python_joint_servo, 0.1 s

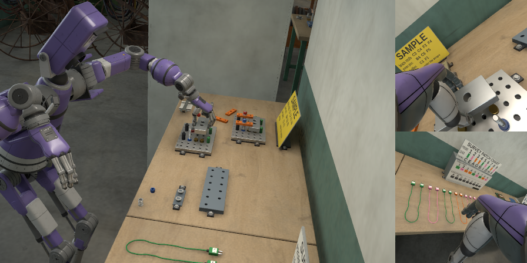R joints 143 93 -77 124 -98 101 -132, 375 -406 318, 0 0 -100, 92 -38 0, 96, tips 15 -12 123, 21 106 124, 4 106 125, -13 107 122. L joints 133 79 -118 96 71 -46 36, 535 448 93, 0 0 -100, -99 -17 0, 49, tips 15 -13 124, 24 -77 125, 6 -77 125, -10 -43 55. Torso joints 431. Base. Camera 963 -1136 954, -24 84 -48, 95 31 7
right.servo_j([2.504, 1.624, -1.347, 2.169, -1.711, 1.762, -2.299])
right.gripper.move(0.096)
right.move_thumb(0.015, -0.012, 0.123)
right.move_index(0.021, 0.106, 0.124)
right.move_middle(0.004, 0.106, 0.125)
right.move_ring(-0.013, 0.107, 0.122)
left.servo_j([2.324, 1.377, -2.068, 1.672, 1.241, -0.801, 0.625])
left.gripper.move(0.049)
left.move_thumb(0.015, -0.013, 0.124)
left.move_index(0.024, -0.077, 0.125)
left.move_middle(0.006, -0.077, 0.125)
left.move_ring(-0.010, -0.043, 0.055)
torso.move(0.431)
base.move(0.000, 0.000, 0.000)

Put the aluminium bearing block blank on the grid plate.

right.servo_j([2.504, 1.626, -1.347, 2.170, -1.710, 1.762, -2.300])
left.servo_j([2.285, 1.372, -2.074, 1.670, 1.205, -0.761, 0.659])
left.gripper.move(0.034)
left.move_thumb(0.018, -0.050, 0.115)
left.move_index(0.022, -0.057, 0.121)
left.move_middle(0.005, -0.057, 0.119)
left.move_ring(-0.011, -0.042, 0.056)
